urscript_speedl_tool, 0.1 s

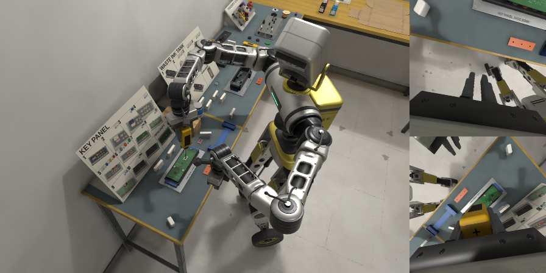R -62 878 697, 10 98 -17, -86 -1 -51, 42. L 71 988 541, 1 100 0, 44 0 90, 15. Base. Camera 1960, 1 78 62, 100 -2 0

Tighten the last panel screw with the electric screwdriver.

speedl(in_tool([-0.110, -0.137, -0.022, -0.04, 0.04, -0.10]), a=5) # right
rq_move(181) # right
speedl(in_tool([0.000, 0.000, 0.000, 0.00, 0.00, 0.00]), a=5) # left
rq_move(220) # left
set_base([0.000, 0.000, 0.00])
